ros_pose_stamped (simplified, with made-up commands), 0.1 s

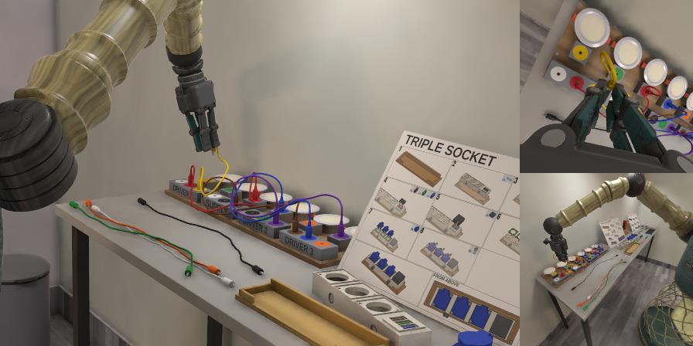R 959 -120 995, 11 -24 -97, -37 -91 18, 12. Camera -924 -935 1422, 91 33 -24, 35 -94 4
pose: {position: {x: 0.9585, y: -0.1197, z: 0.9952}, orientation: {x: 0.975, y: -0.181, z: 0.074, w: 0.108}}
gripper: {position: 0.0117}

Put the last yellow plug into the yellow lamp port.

pose: {position: {x: 1.0003, y: -0.0926, z: 0.9768}, orientation: {x: 0.960, y: -0.227, z: 0.136, w: 0.091}}
gripper: {position: 0.0000}
